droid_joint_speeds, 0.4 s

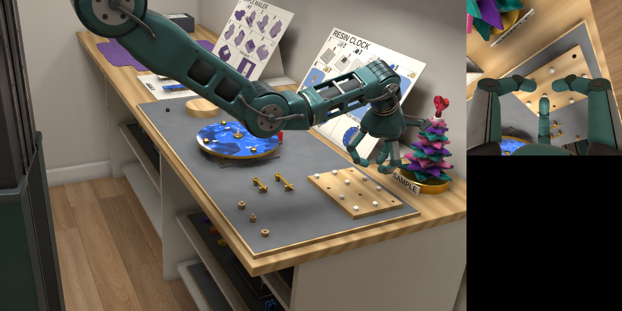R joints -11 46 59 21 -71 149, 654 148 914, -1 1 -100, -75 -66 0, 29, tips 0 -22 136, 20 11 137, -20 11 137. Torso joints 688. Base. Camera 117 -837 1467, 18 88 -45, 98 -18 4

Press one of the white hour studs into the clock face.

[0.07, -0.01, -0.18, 0.01, 0.19, -0.05, 0.81, 0.000, 0.000, 0.000, 0.000, 0.000, 0.000, 0.000, 0.000, 0.000, 0.000, 0.000, 0.000, 0.000]
